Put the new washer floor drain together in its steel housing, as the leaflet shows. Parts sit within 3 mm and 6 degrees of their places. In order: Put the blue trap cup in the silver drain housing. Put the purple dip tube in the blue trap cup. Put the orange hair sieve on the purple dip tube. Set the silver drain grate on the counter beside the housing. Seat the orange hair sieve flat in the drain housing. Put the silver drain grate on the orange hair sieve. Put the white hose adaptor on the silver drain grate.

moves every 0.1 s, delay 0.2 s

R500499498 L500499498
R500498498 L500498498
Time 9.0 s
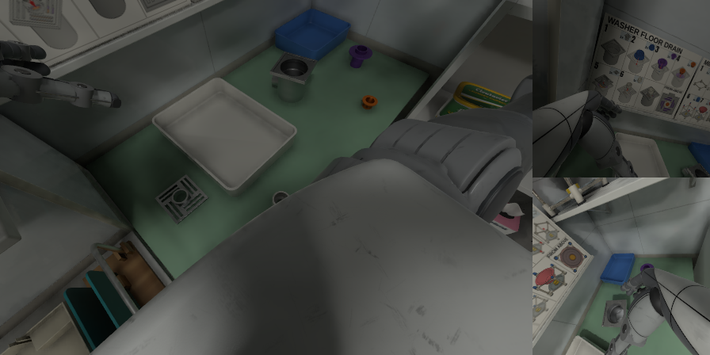C562 R551540377421558519547538580103t509490633i525612635m507613635r489613631e629565317 L447540300538559572588500453104t509510633i525388635m507387635r489387631e400463204

R500494498e500496500 L500495498e500495502
R500489499e500490500 L500490499e500490503
R500485499e500486500 L500486499e500485503
R500481498e500483500 L500482498e500482501
R500477498e500479501 L500477498e500480499
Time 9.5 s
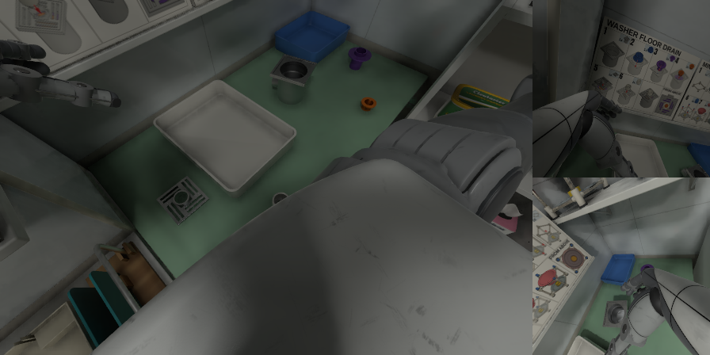C562 R551540377421558519547538580103t509490633i525612635m507613635r489613631e629566317 L447539300538559572588500453104t509510633i525388635m507387635r489387631e400464204

R499473498e500476502 L499474498e500479496
R499474498e500477501 L499475498e500479497
R500476498e500478500 L500476498e500479499
R500478498e500480500 L500478498e500479501
R500479499e500480500 L500479499e501478502
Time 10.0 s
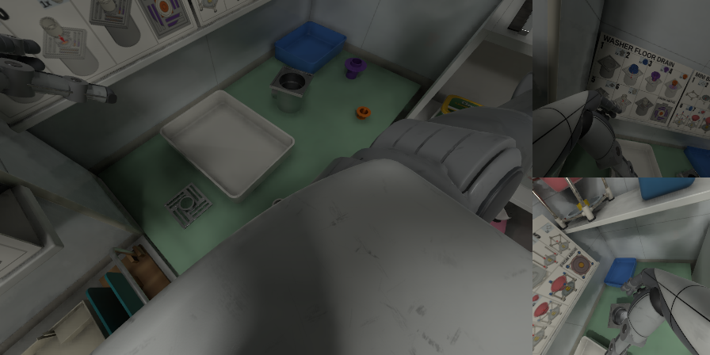C562 R551538377421558519547538580103t509490633i525612635m507613635r489613631e629565318 L447538300538559572588500453104t509510633i525388635m507387635r489387631e400464202

R500479499e500480500 L500479498e501479502
R500479498e500480499 L500479498e500479502
R500478497e500480499 L500479498e500479502
R500477498e500479500 L500478498e500479501
R500478498e500480500 L500478498e500479501
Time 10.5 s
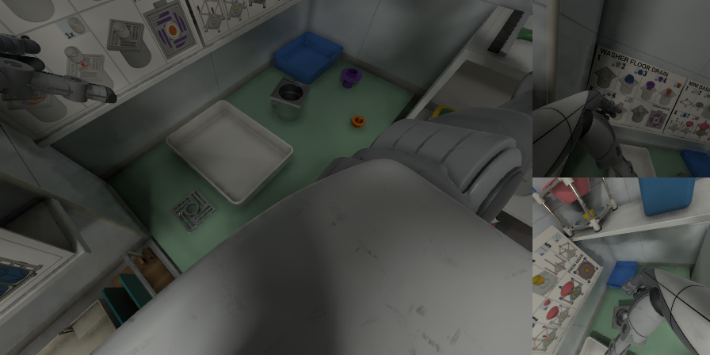C562 R551538377421558519547538580103t509490633i525612635m507613635r489613631e629565318 L447538300538559572588500453104t509510633i525388635m507387635r489387631e400464202

R500478498e500480500 L500478498e500479501
R500479498e500480499 L500480498e501479503
R500478498e500479500 L500479498e501479502
R500478498e500479500 L500478498e500479501
R500477498e500479500 L500477498e500479501
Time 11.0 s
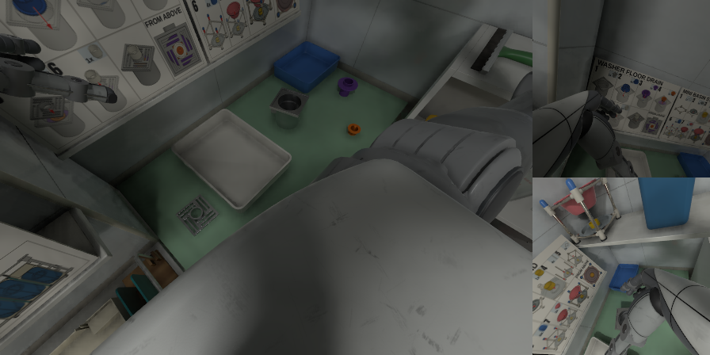C562 R551538377421558519547538580103t509490633i525612635m507613635r489613631e629565318 L447538300538559572588500453104t509510633i525388635m507387635r489387631e400464202

R500478498e500479500 L500478498e500479502
R500479498e500480500 L500479498e501479502
R500480498e500481500 L500481498e501479503
R500479498e500480500 L500480498e501479503
R500478498e500479500 L499479499e500479502
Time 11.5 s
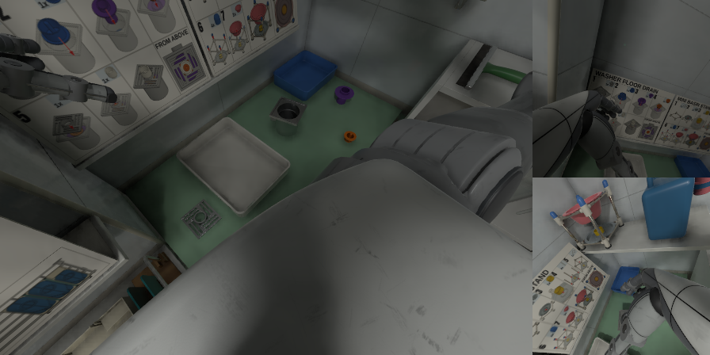C562 R551538377421558519547538580103t509490633i525612635m507613635r489613631e629565318 L447538299538559572588500453104t509510633i525388635m507387635r489387631e400464202

R499478498e500479500 L499478498e500479501
R499478498e500479500 L500478498e500479501
R500480498e500481499 L500481498e501479504
R500484498e501485497 L500485498e501479508
R500489498e500490498 L500489498e501485506
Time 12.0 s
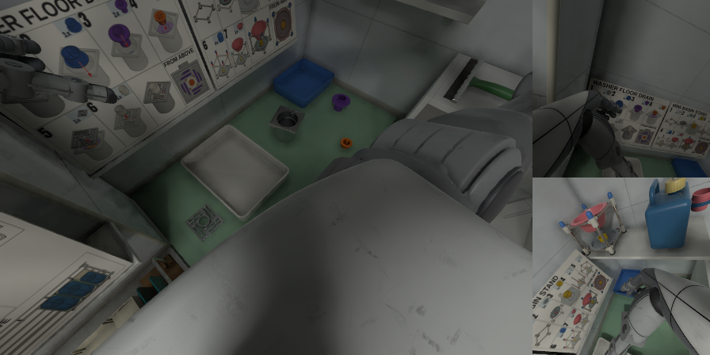C562 R551539377421558519547538580103t509490633i525612635m507613635r489613631e629565318 L447538300538559572588500453104t509510633i525388635m507387635r489387631e400464202

R500494498e500495499 Le500493503
hold
hold
R500498498
hold
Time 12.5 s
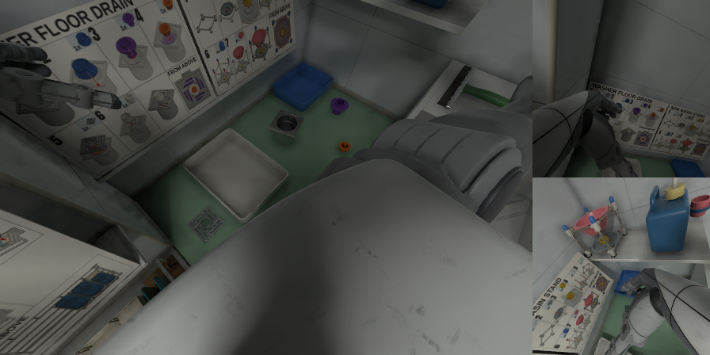C562 R551540377421558519547538580103t509490633i525612635m507613635r489613631e629565317 L447540300538559571588500453104t509510633i525388635m507387635r489387631e400463204

hold
B498500503
B493499512
B486497523
B480495534
B474494545
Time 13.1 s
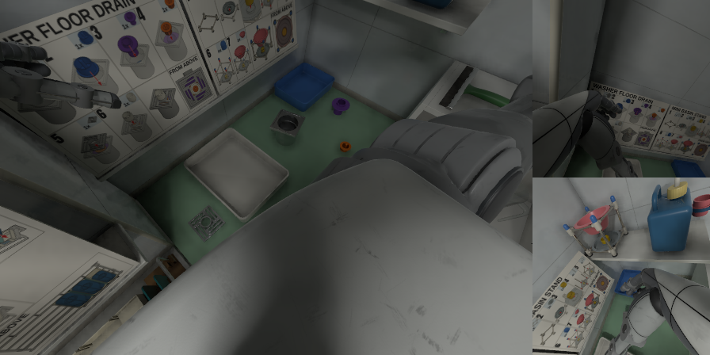C562 R551540377421558518547538580103t509490633i525612635m507613635r489613631e629565316 L447540299538559571588500453104t509510633i525388635m507387635r489387631e400463203

B468492554
B463491562
B459490569
B457489574
B455488577
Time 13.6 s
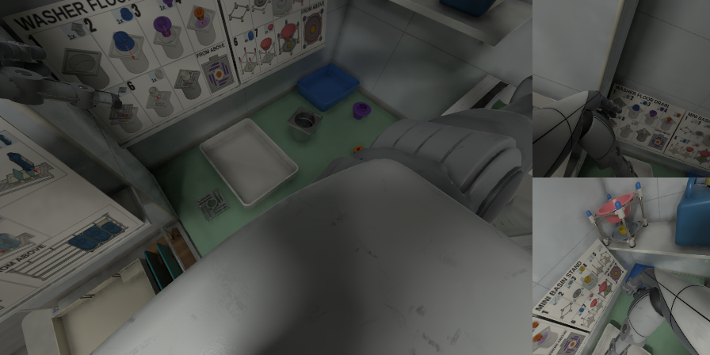C562 R552540377421558519547538580103t509490633i525612635m507613635r489613631e629565317 L447540299538559572588500453104t509510633i525388635m507387635r489387631e401463204

B454488578
B455488577
B457488575
L500499499 B459489571
B462490565
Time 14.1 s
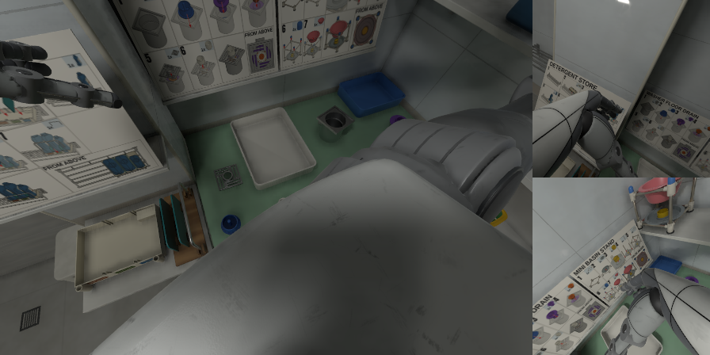C562 R552540377421558519547538580103t509490633i525612635m507613635r489613631e629565318 L447540300538559572588500453104t509510633i525388635m507387635r489387631e400463204

B466492557
B471493548
B478495538
B484497528
B491498516
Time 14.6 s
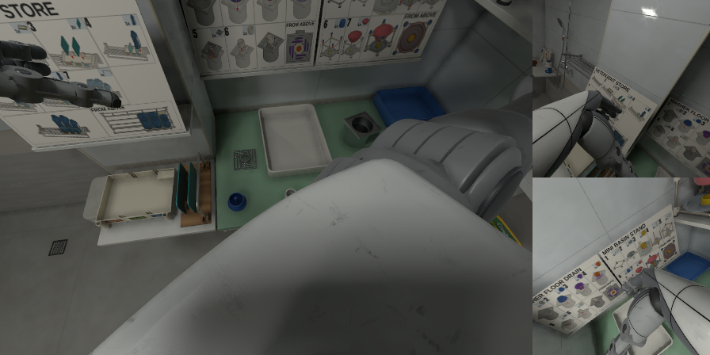C562 R551540378421558519547538580103t509490633i525612635m507613635r489613631e628565318 L447540300538559572588500453104t509510633i525388635m507387635r489387631e399463204

hold
hold
hold
hold
hold
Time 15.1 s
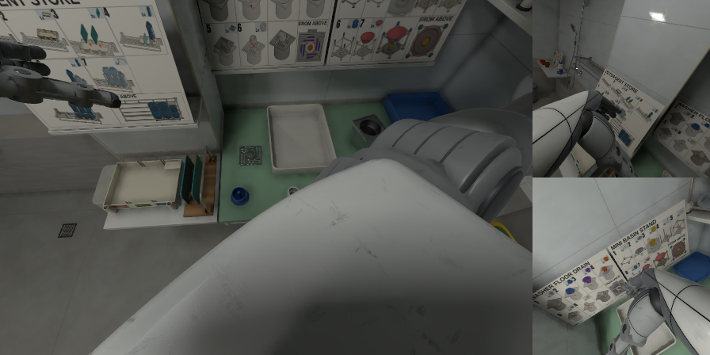C562 R551540377421558519547538580103t509490633i525612635m507613635r489613631e629565317 L447540300538559572588500453104t509510633i525388635m507387635r489387631e400463204

hold
hold
hold
hold
hold
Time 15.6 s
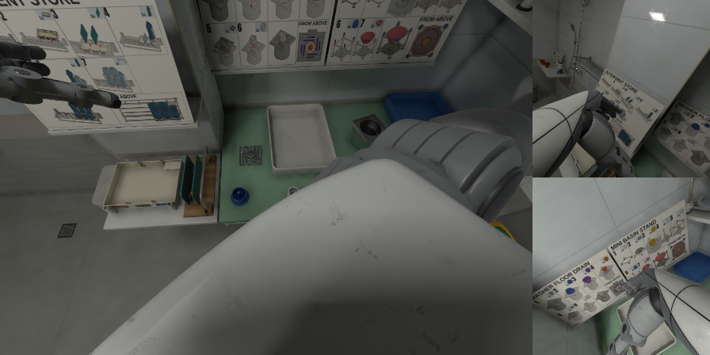C562 R551540377421558519547538580103t509490633i525612635m507613635r489613631e629565317 L447540299538559572588500453104t509510633i525388635m507387635r489387631e400463204

Ri498500500m499486499r500495501
Ri495500500m498458489r499471498
Ri493500500m499440463r499437474
Ri494500499m501452449r501438447
Rm502477458r505465447
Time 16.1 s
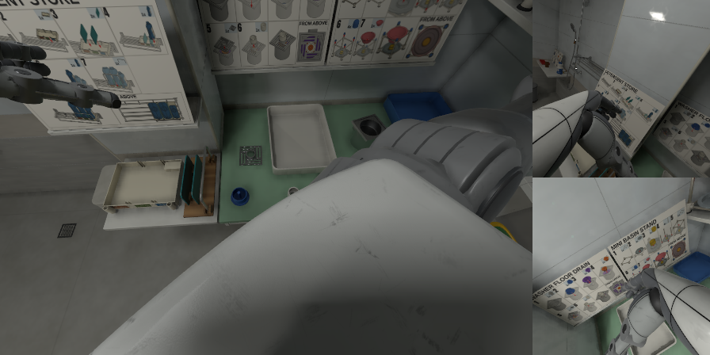C562 R551540377421558519547538580097t509490633i523612635m505595634r488604632e629565317 L447540299538559572588500453104t509510633i525388635m507387635r489387631e400463204

Rm501495480r503493468
Rm501499494r499498491
Rr500499495
R500499497t500505501i499500500
R499501497t501508501i499497500
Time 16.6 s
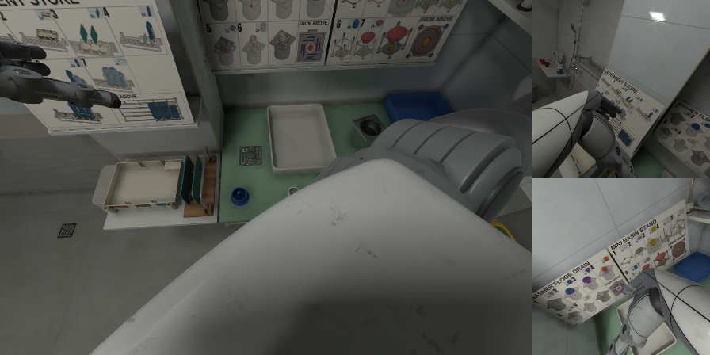C562 R551540377421558519547538580071t509490633i517608636m507547581r490544575e629565317 L447540300538559572588500453104t509510633i525388635m507387635r489387631e400463204

R498502497t502510501i500493500
Rt502510500i500491500
Rt502509499i500491499
Rt502509500i500491500
Rt502509500i500490500
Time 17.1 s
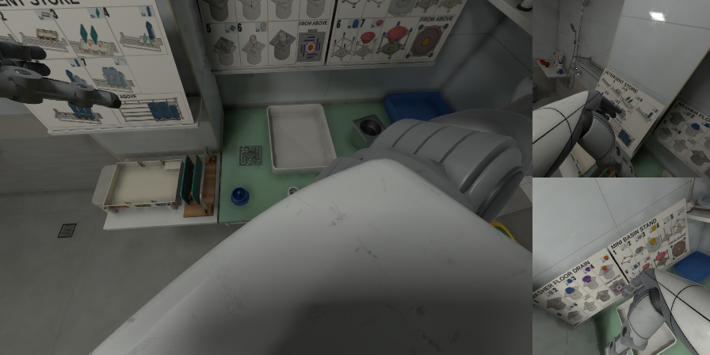C562 R551541377421558519547538580057t510501634i516600636m507547581r490543572e629566317 L447540300538559572588500453104t509510633i525388635m507387635r489387631e400463204

Rt502510500i500490500
Rt502510500i500490500
R500498496t502510500i500490499
Rt501509501i500489500
R500498497t501507500i500489500
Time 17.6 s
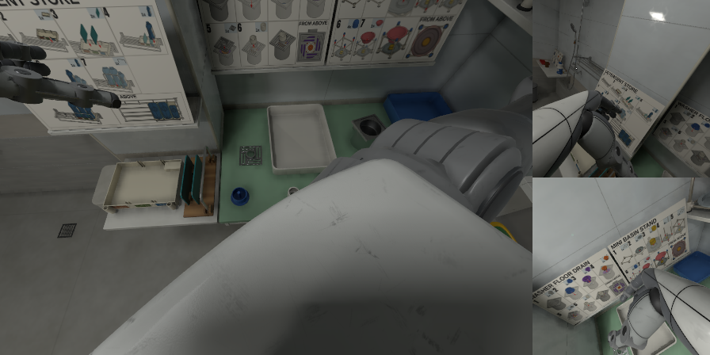C562 R551541377421558519547538580034t513515634i516585636m507547581r490543572e629566317 L447540300538559572588500453104t509510633i525388635m507387635r489387631e400463204

Rt501507500i500496500
Rt501503500i500496500
Rt501503500i500498500
Rt501504500i500497500
R498499498500500501500t500504499i500496499r500500499
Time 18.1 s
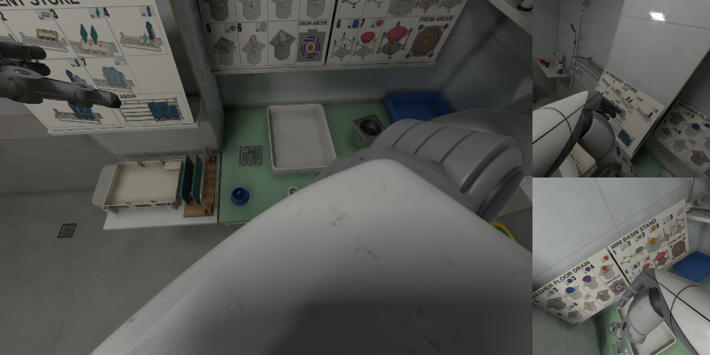C562 R551541376421558519547538580017t515527634i516573635m507547580r490543572e629566317 L447540300538559572588500453104t509510633i525388635m507387635r489387631e400463204

R495501498499500504500t501510497i501489497m500500497r500500497
R490503499499499507500t500499500i500499500m499500500r499500500e500508498
R486504501498499510500t500503500i500497500m500500499r500500499e500509497
R481505501496499514500t500506499i501496499m500500497r500501498e499513498
R477506500495499519500t500499501i500504501m500500501r500500501e498516496
